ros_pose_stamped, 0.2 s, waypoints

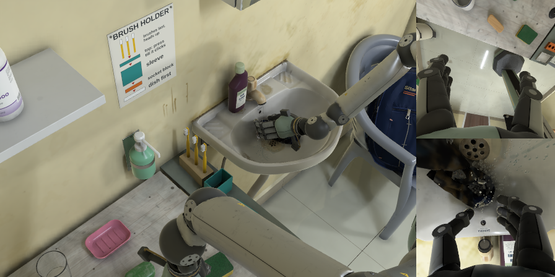R 649 -336 43, 82 -19 -54, 23 97 0, 42, tips 0 -31 145, 23 29 147, 0 29 147, -23 29 147. L 460 446 338, 0 0 -100, 0 -100 0, 126, tips 0 76 145, 23 -74 147, 0 -74 147, -23 -74 147. Base. Camera 233 755 1259, 34 -57 -75, -85 -53 1
right_pose: {position: {x: 0.6495, y: -0.3360, z: 0.0430}, orientation: {x: 0.103, y: 0.871, z: -0.055, w: 0.477}}
right_gripper: {position: 0.0424}
right_thumb: {thumb_x: 0.0000, thumb_y: -0.0308, thumb_z: 0.1449}
right_index: {index_x: 0.0230, index_y: 0.0291, index_z: 0.1467}
right_middle: {middle_x: 0.0000, middle_y: 0.0292, middle_z: 0.1467}
right_ring: {ring_x: -0.0230, ring_y: 0.0290, ring_z: 0.1469}
left_pose: {position: {x: 0.4598, y: 0.4461, z: 0.3384}, orientation: {x: 1.000, y: 0.000, z: -0.001, w: 0.001}}
left_gripper: {position: 0.1261}
left_thumb: {thumb_x: 0.0000, thumb_y: 0.0757, thumb_z: 0.1449}
left_index: {index_x: 0.0230, index_y: -0.0741, index_z: 0.1465}
left_middle: {middle_x: 0.0000, middle_y: -0.0741, middle_z: 0.1465}
left_ring: {ring_x: -0.0230, ring_y: -0.0741, ring_z: 0.1465}
base: {forward: 0.0000, left: 0.0000, turn_left: 0.000}

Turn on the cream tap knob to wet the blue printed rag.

right_pose: {position: {x: 0.6444, y: -0.3349, z: 0.0466}, orientation: {x: 0.103, y: 0.871, z: -0.054, w: 0.477}}
right_gripper: {position: 0.0425}
right_thumb: {thumb_x: 0.0000, thumb_y: -0.0310, thumb_z: 0.1449}
right_middle: {middle_x: 0.0000, middle_y: 0.0291, middle_z: 0.1467}
right_ring: {ring_x: -0.0230, ring_y: 0.0291, ring_z: 0.1469}
left_pose: {position: {x: 0.4599, y: 0.4460, z: 0.3384}, orientation: {x: 1.000, y: 0.000, z: -0.001, w: 0.000}}
